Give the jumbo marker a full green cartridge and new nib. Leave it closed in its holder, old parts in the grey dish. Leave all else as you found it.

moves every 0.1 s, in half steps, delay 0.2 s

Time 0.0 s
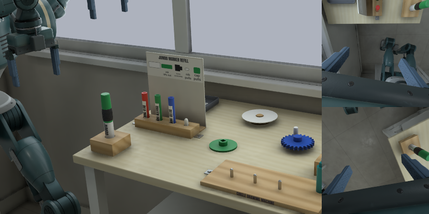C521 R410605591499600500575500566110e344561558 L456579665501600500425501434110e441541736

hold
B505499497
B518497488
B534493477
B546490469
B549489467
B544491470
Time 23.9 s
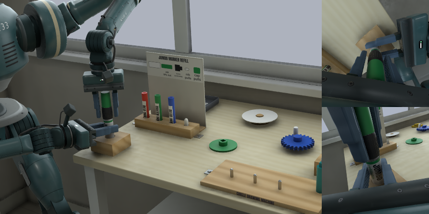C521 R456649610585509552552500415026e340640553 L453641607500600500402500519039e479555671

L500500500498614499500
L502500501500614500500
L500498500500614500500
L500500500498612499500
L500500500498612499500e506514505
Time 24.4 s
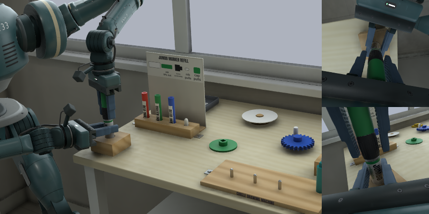C521 R456649610585509552552500415026e340640553 L453641607500600500465500594039e480558671

L500500500500612500500
L500500500500584500500
L500500500500540500461
hold
hold
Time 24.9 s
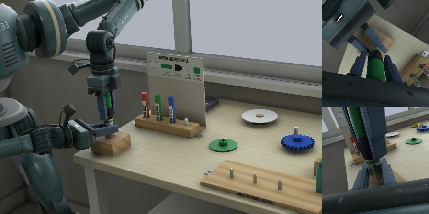C521 R456649610585509552552500415026e339640553 L453641607500600500542499591033e481560672

L500500500500500500500
hold
L500500500500472500500
L500500500500428500500
L500500500500396500500e497494500
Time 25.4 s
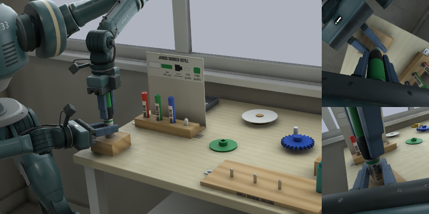C521 R456649610585509552552500415026e340640553 L453641607500600500536500593029e481560672

L500500500500388500500
L500498500502388501500
L500498500502388501500e497492498
L500500500503386500500
L500500500503386500500
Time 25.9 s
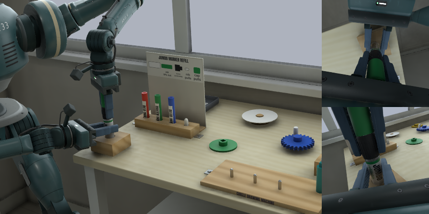C521 R456649610585508552552500415026e340640553 L453640607500600500442500582029e480558672

L500498500503388500500
L500498500503388500500e497490498
L500500500503388500500
L500500500503386500500
L500498500503386500500
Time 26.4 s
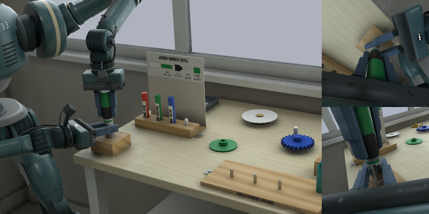C521 R456649610585508552552501415026e339641554 L453640607500600500400500493029e478555671

L500498500503388500500
L500500500502388501500e494486495
L500500500502386501500
L500498500502388501500
L500498500503386502500
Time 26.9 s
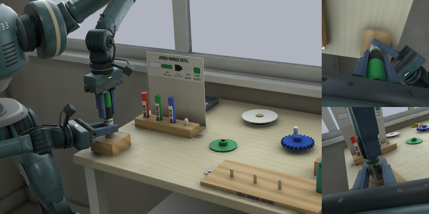C521 R456649610585508552552501415026e340640553 L453640607500600499454499411029e476550670

L500498500503386502500e490482490
L500498500503386502500
L500496500502388501500
L498496499502386501500
L497498500502414501500
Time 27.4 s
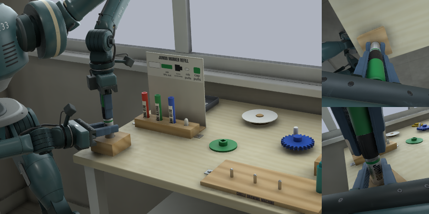C521 R456649610585509552552501415026e340640553 L453640607501600499552499415029e473544667

L500500500502458501500
hold
hold
L500498500
L499484502
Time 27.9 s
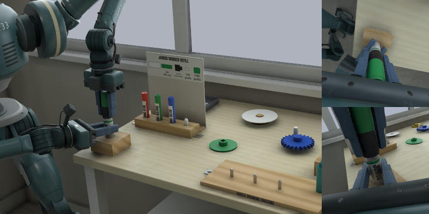C521 R456649610585509552552500415025e340640553 L453640607500600500580500441029e471542666

L502468501
L513462510
L530468520e505512554
L548500533
L560536540
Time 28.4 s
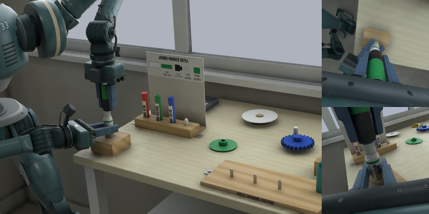C521 R456649610585509552552500415025e340640553 L457632610500600500580500441029e471542673

L562574541
L555594536
L546600529
L533590522498500499500
L519574514
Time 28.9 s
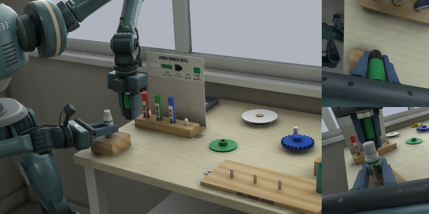C521 R456649610585509552552500415025e340640553 L470651619499600501580501440029e477554680

L508556506
L503536500
L501522498
L500510500
L500504500
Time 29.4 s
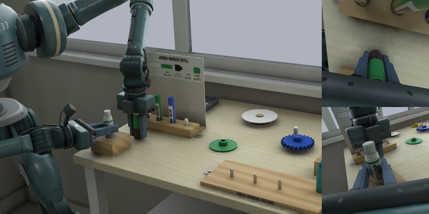C521 R456649610585509552552500415025e340640553 L473665621500600500580500440029e480559676

hold
hold
L500500500
hold
hold
hold
L500500500500500500514
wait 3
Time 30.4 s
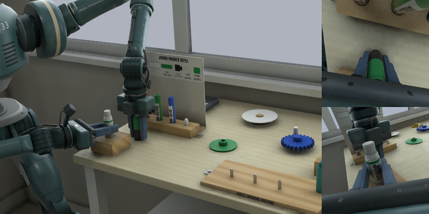C521 R456649610585509552552500415025e340640553 L473665621500600500580500440041e480559676

L500492500
L500472500
L499450502
L499428502
L497420498500504500500
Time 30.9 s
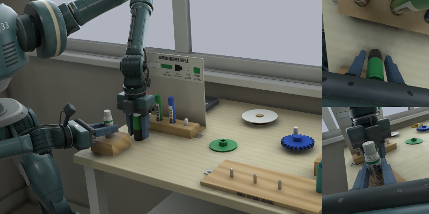C521 R456649610585509552552500415025e340640553 L473661621500600500580500440043e479557679

L490420493500516500500
L481428488500534500491
L470440480501556498500
L460450473501572498500
L454458468500584500500
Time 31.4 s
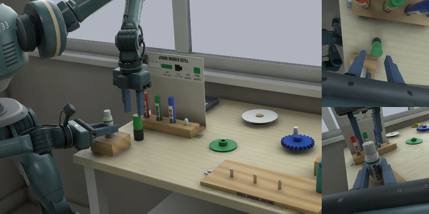C521 R456649610585509552552500415025e340640553 L470641619500600499569499427036e474551685

L451466468500588500500
L451476468500590500500
L454486468499584502500
L460494473499572502500
L472500481499552502500
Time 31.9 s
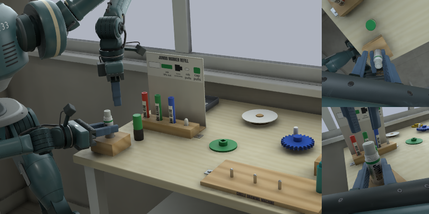C521 R456649610585509552552500415025e340640553 L458632610501600500498500400034e474547676

L486500489500526500500
hold
hold
hold
hold
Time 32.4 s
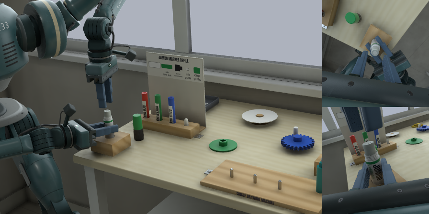C521 R456649610585509552552500415025e340640553 L453632607500600500468500405034e474546672

L502516501
L500534503
L500542503
L500538503
L499524502
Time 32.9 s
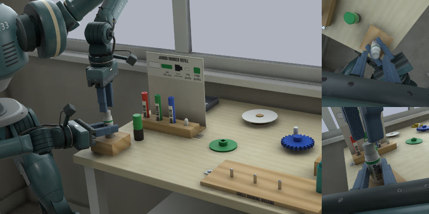C521 R456649610585509552552500415025e340640553 L453637607500600500468500405034e475547670

hold
hold
L500500500500500500466
hold
hold
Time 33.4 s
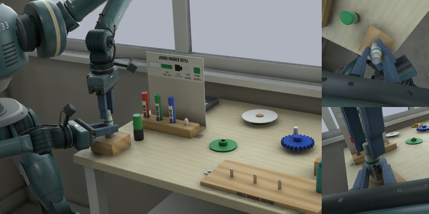C521 R456649610585509552552500415025e340640553 L453640607500600500468500405028e475548668

hold
hold
hold
L502480501
L502460501
L500438500
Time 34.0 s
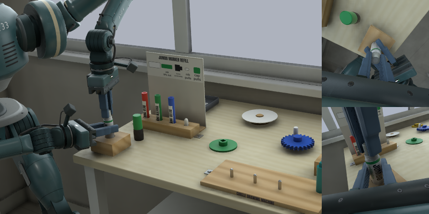C521 R456649610585509552552500415025e340640553 L453640607500600500468500405017e475547669

L500424500
L500410500
L500408500
L502420511497498500500e490498540
L506440529497492500500
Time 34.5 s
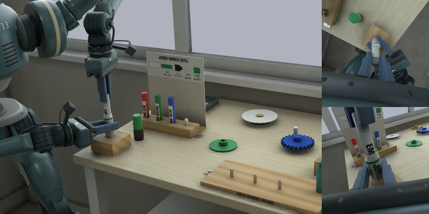C521 R456647610585507552552500415025e340640553 L453623608500600500469500405017e471543677

L512462561498482503500
L513488582499476504500
L512506577498476503500
L509512562498480503500
L506512552499484504500
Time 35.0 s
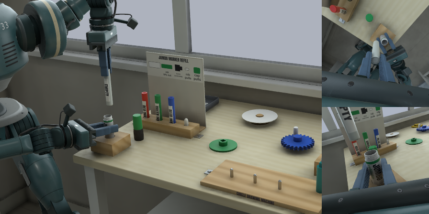C521 R456649610585509552552500415025e339640553 L455613621498600496482496402017e472557698

L506512552500486503500
L508512549499486502500
L508512543499486502500e506658495
L507512540500488503500e490604503
L506512542500486503500e475550526
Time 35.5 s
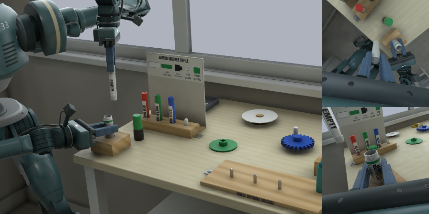C521 R456649610585509552552500415025e340640553 L457615634495600493495493400017e475594704

L507510540500486503500e469524542
L507508540500488503500e465512546
L509506542499488502500e461512546
L512510551498484503500e448518556
L516512562499478504500e434516565
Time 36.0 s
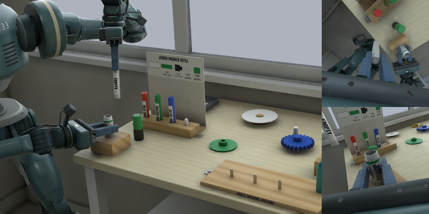C521 R456649610585509552552500415025e340640553 L458617644494599492507492401017e467603714

L518512569498476506500e424512565
L530512577498472506500e415512564
L544516588497464508500e408514559
L563518592496458512500e417510548
L579520582498458513500e447506528
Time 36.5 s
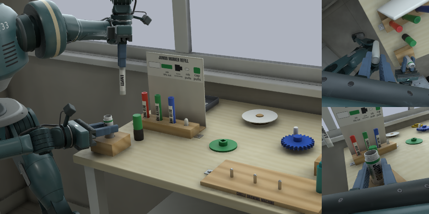C521 R456649610585509552552500415025e340640553 L466621664490599486532490406017e445607731

Re499500502 L594520561498460513500e487496508
L607520540498462513500
L617520518498464513500
L623522500499466512500e568494463
L620522483498472509500e576494452
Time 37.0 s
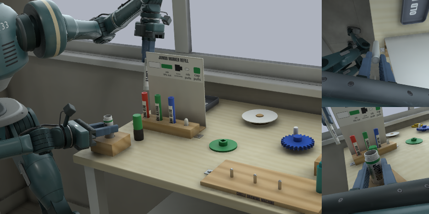C521 R456649610585509552552500415025e339640553 L487626679484596479562493422017e444605732

L619520472498476509500e577478448
L610516467500478507500e575472444
L591514468501482506500
L559508474
L528502486500496500500
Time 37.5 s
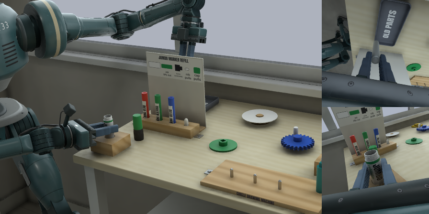C521 R456649610585509552552500415025e340640553 L517631675480595474579500439017e463599719

hold
hold
L498504496501500498507
L488520489
L476538482500500500500
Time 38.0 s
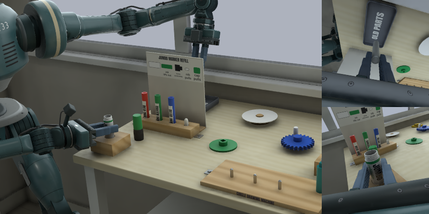C521 R456649610585509552552500415025e340640553 L522632673481595474581500441017e465597717

L477546480
L485542484
L494530491
L498518499e496516499
L509512512504500498500e497514498
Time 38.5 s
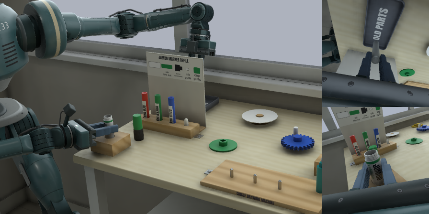C521 R456649610585509552552500415025e340640553 L518642669481595474581500441018e463601719

L518512523510500493500e501502498
L523516530521500486500e498494503
L525522534527500480500e495492506
L525532534531500478500e494502505
L522542534532500477507e492514504
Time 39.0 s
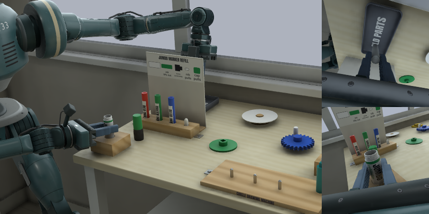C521 R456649610585508552552500415025e339640553 L521645674488598483581500441018e462601719

L520550527532500477500e492514504
L518550523532498477500e492510504
L513548520527498480500e494514501
L511544516521500486500
L508542509513500490500
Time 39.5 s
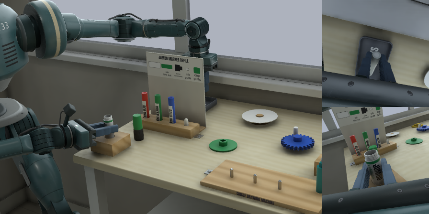C521 R456649610585509552552500415025e340640553 L527657682510599513581500442018e461604719

L506536505508500493500
L502522504
hold
L500502500
hold
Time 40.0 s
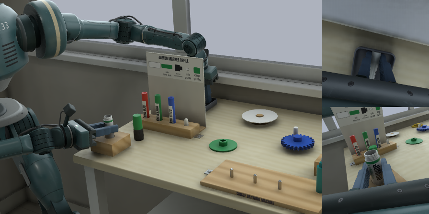C521 R456649610585509552552500415025e340640553 L528664683515597520581500441018e461605719

L500490500500500500507
hold
hold
hold
hold
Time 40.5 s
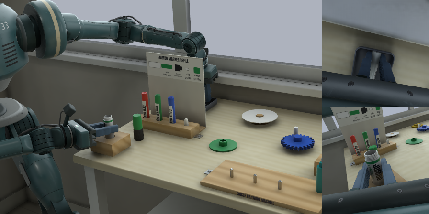C521 R456649610585509552552500415025e340640553 L528663683515597519581500441018e461605719

L500510500500500500516
hold
hold
hold
L500492500
L500472500
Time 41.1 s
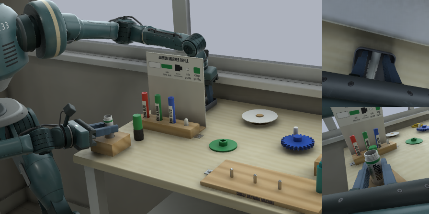C521 R456649610585509552552500415025e340640553 L528664683515597520581500441034e461605719

L501448496
L502422487
L505402474499500502500
L506396455498500503500
L508394436496500505500
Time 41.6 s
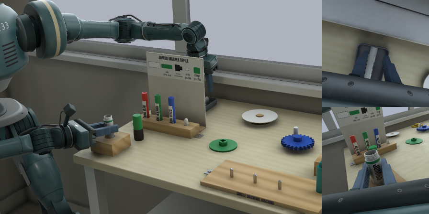C521 R456649610585509552552500415025e340640553 L529648681514597519581499442034e463603718

L506402422496500505500
L500406410494502505500
L488412406492500507500
L475416406491500506500
L458420413491500506500
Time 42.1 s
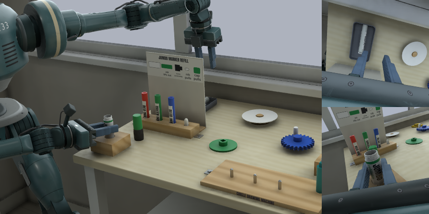C521 R456649610585509552552500415025e340640553 L529622660510598514581500442034e474587706

L439430422490500507500
L418450433490500507500
L404482451491500508500
L404526468491500508500
L410564483492500507500
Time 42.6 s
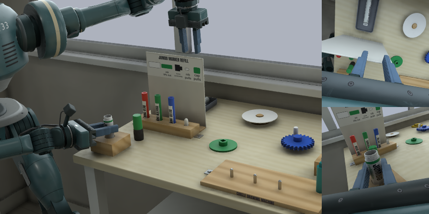C521 R456649610585509552552500415025e340640553 L512607640505600506581499442034e477578701

L420594493494500505500
L431604498495498504500
L446596502495498504500e480544533
L460570503e483526522
L479538502
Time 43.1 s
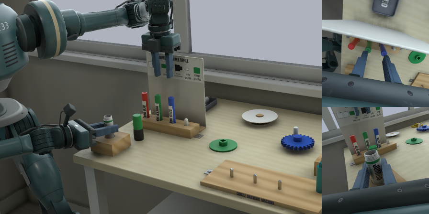C521 R456649610585509552552500415025e340640553 L491631638501600500582500442034e472591709

hold
hold
hold
hold
L497516500
L496532499
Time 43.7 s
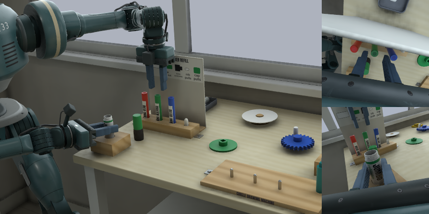C521 R456649610585509552552500415025e340640553 L489634638501600500582499442034e471592710

L497540500
L500536500
L500522500
L500508500
hold
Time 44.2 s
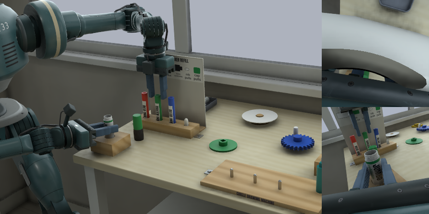C521 R456649610585509552552500415025e340640553 L489642638500600500581500442034e471593711

L500500500500500500466
hold
hold
hold
hold
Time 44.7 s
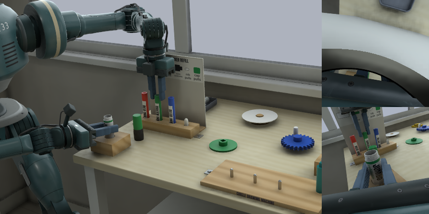C521 R456649610585509552552500415025e340640553 L489642638500600500581500442018e470593711

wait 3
L500480500
L498460499
L490442493
L478432483
L459428464500502500500
